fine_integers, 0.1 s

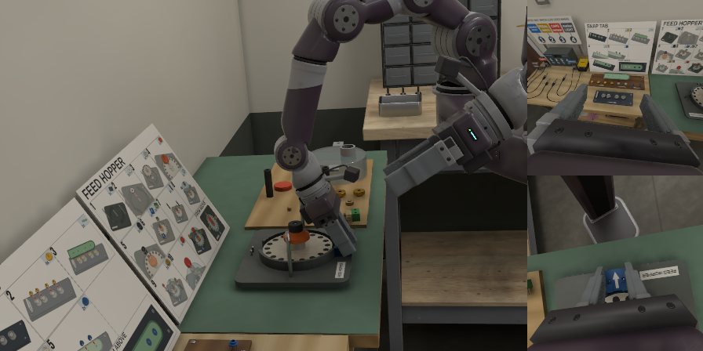R 354 -96 38, -42 15 -90, 33 94 0, 35. L 399 350 338, 85 -15 -50, -29 -93 -23, 94. Base. Camera 699 1215 678, -13 -93 -33, -98 18 -10
35413,-9555,3758,-4540,-26480,-1123,3522,39944,34982,33825,-26154,5769,-15470,9400,0,0,0

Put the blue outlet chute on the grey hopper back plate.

35410,-9604,3493,-4542,-26471,-1109,5022,39977,34959,33821,-26142,5778,-15463,9400,10,16,0
